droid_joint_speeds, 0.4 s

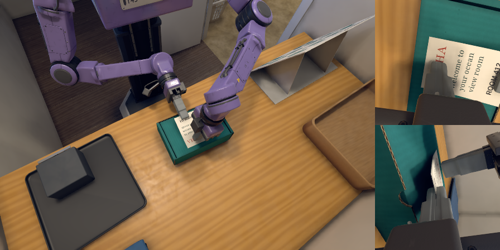R joints 11 24 116 118 154 -86 10, 472 -39 92, 97 -2 -24, 24 0 97, 0. L joints 70 9 106 67 -75 -101 -5, 562 -34 94, 0 -20 -98, -100 1 0, 0. Torso joints 766. Base. Camera 748 -216 713, -35 25 -90, 46 89 7

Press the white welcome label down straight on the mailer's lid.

[0.00, 0.00, 0.00, 0.00, 0.00, 0.00, 0.00, 0.85, -0.01, -0.01, -0.02, -0.03, -0.02, 0.05, -0.04, 1.00, 0.000, 0.000, 0.000, 0.000]
